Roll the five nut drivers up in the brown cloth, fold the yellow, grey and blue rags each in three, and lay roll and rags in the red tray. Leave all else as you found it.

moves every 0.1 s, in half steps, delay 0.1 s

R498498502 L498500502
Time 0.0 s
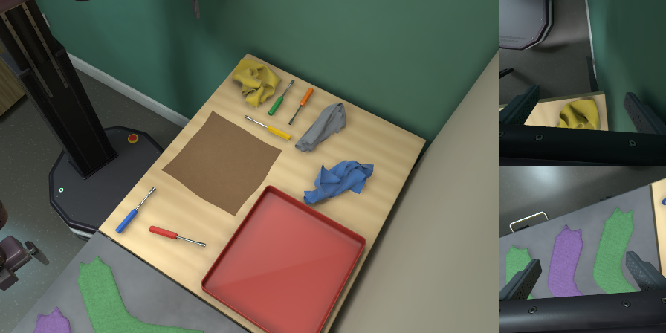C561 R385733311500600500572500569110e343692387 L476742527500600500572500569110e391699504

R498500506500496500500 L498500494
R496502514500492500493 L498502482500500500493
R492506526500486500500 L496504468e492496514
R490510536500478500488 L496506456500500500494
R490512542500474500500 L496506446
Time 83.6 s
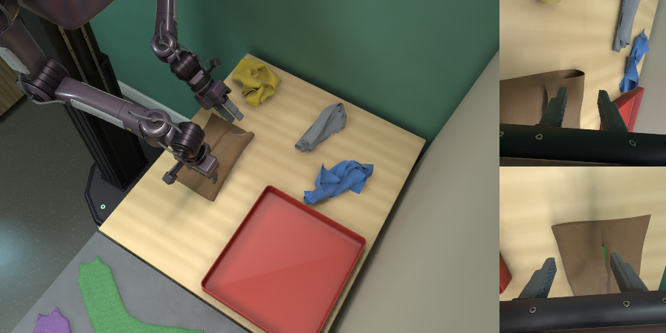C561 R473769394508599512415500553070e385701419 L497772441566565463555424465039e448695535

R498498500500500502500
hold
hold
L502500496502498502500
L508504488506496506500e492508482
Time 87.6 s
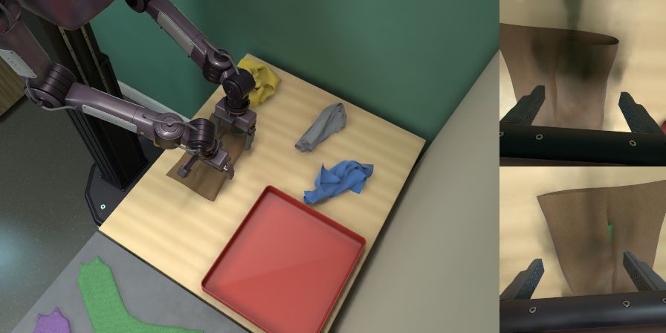C561 R481779405510598515416500554104e390701415 L494779428491599485585500447096e434701495

R498518500 L498520500
R496518500 L498518502
R498518502 L498518502
R498518502 L498518500
R500516500 L498516500
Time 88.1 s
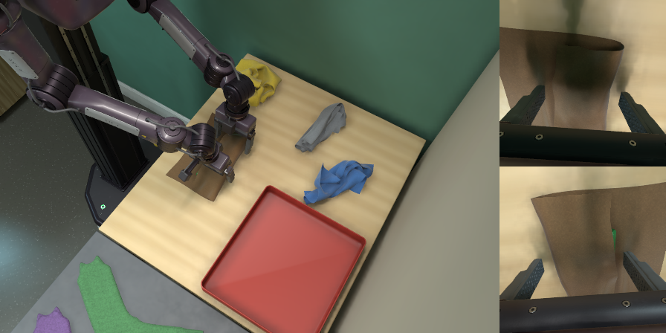C561 R481784405510598515416500554104e392701414 L494784428491599485585500447096e436701495

R498512500 L498510500
R498506502 L498506502
hold
hold
hold
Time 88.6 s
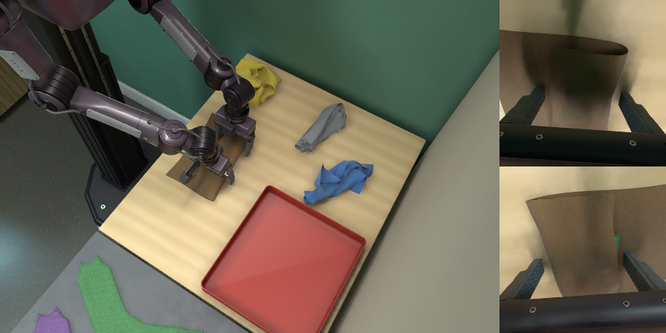C561 R481787405510598515416500554104e393701413 L493787427491599485585500447096e437701494

hold
R498498500500500500495 L498500500500500500496
R496498502500500500490 L498500500500500500492
R494498502
R494500502500500500485 L498498502500500500488
R496500502
R496500502
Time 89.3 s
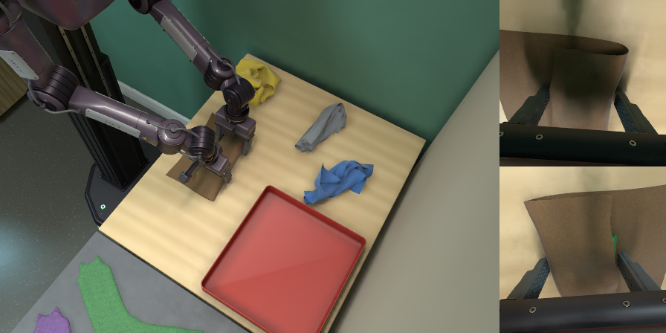C561 R481787405510598515416500554088e392701413 L493787427491599485585500447084e437701494

R498498502500500500495 L498498500500500500496
R498498502
hold
hold
R498498500500500500495 L498500502500500500496
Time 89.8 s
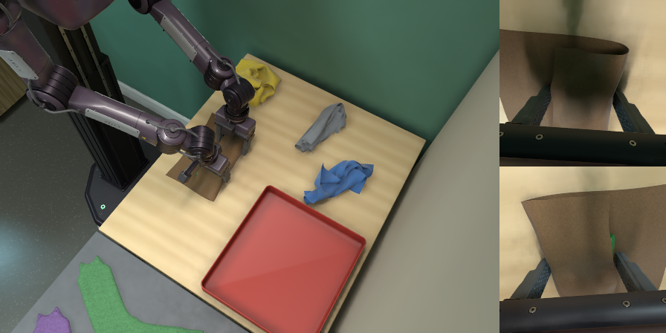C561 R480787406510598515416500554083e392701414 L493787427491599485585500447080e437701494

hold
hold
L498498500
hold
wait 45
R498500502500500500497 L498498502498500500497
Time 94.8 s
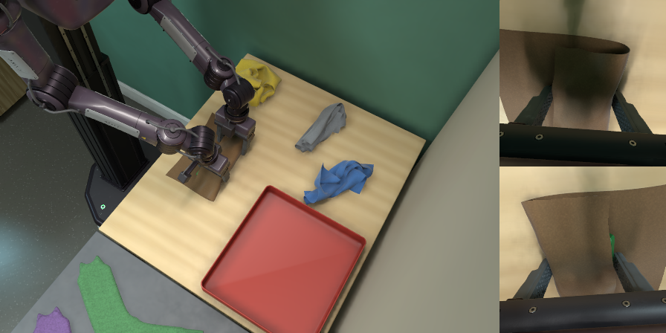C561 R480787405510598515416500554078e392701414 L493787427491599485585500447076e437701494

hold
R498498500 L500500500500500500500
hold
hold
L498498502
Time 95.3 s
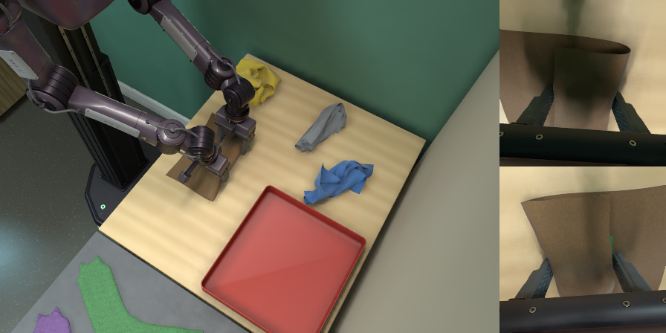C561 R480787405509598515416500554075e392701414 L493787427491598485585500447073e437701494

hold
hold
hold
hold
hold
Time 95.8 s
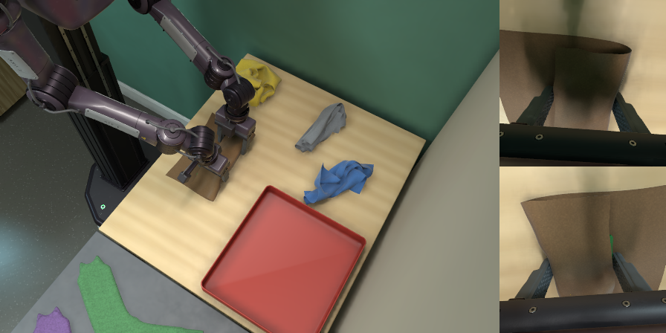C561 R480787405509598515416500554075e392701414 L493787428491598485585500447073e436701494

hold
hold
hold
hold
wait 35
R498500502500500500497 L498498500500500500497
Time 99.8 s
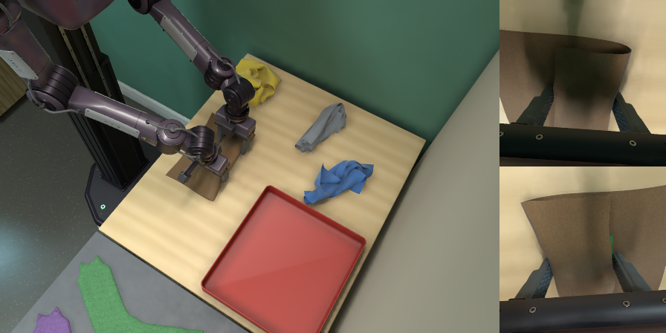C561 R480787405509598515416500554075e392701414 L493787427491598485585500447073e436701494

hold
R500498500
L500500500
hold
hold
